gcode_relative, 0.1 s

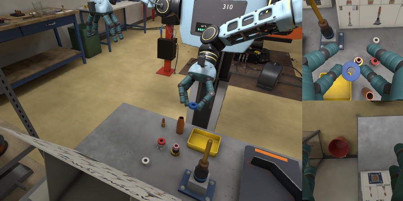R 365 -372 347, 0 0 -100, 0 100 0, 112, tips 19 -66 131, 19 66 131, -19 66 131, -19 -66 131. L 461 37 217, 71 0 -71, 0 -100 0, 38, tips 18 27 131, 19 -27 131, -19 -22 133, -19 19 132. Base. Camera 914 136 554, -71 -39 -59, -48 88 0

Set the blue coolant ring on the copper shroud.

T2 G91 G1 X-4.6 Y-9.7 Z-17.1
